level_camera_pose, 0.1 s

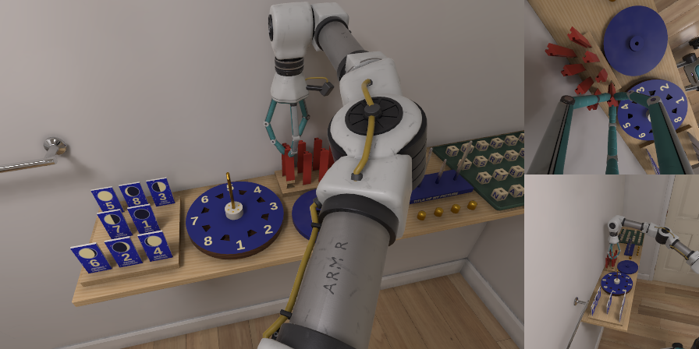R 40 456 642, 0 100 0, -75 0 -66, 9, tips 0 -8 199, 9 6 199, -11 9 199. Base. Camera 592, -4 64 77, 100 7 0
R510614410500600500425500434009t500500500i500500500m500500500 B500500500

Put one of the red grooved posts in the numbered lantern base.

R510611410500600500425500434000t500514495i485491493m518486492
